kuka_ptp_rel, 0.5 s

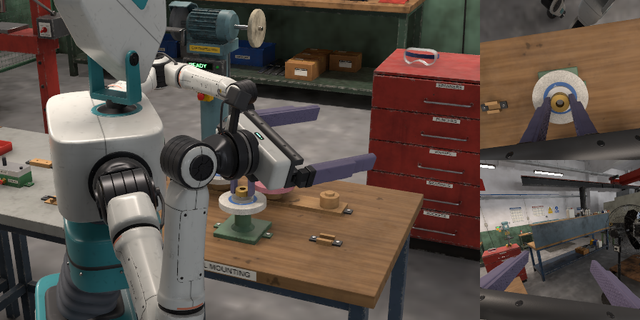R joints 6 61 75 125 -81 86 20, 353 -433 504, 95 29 -7, 26 -92 -28, 128. L joints 100 57 -98 117 -85 88 -70, 401 238 123, 0 0 -100, -76 65 0, 37. Torso joints 385. Base. Camera -67 -1345 864, 26 89 -37, 96 -28 -1

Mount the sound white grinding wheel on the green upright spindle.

R: PTP_REL {A1 0.03, A2 0.19, A3 -0.01, A4 -0.10, A5 0.03, A6 -0.02, A7 0.09}
L: PTP_REL {A1 -0.94, A2 -0.02, A3 1.23, A4 -0.14, A5 -0.14, A6 0.76, A7 -58.87}
L: GRIP(24.9)
SET_torso({t1 -0.9})
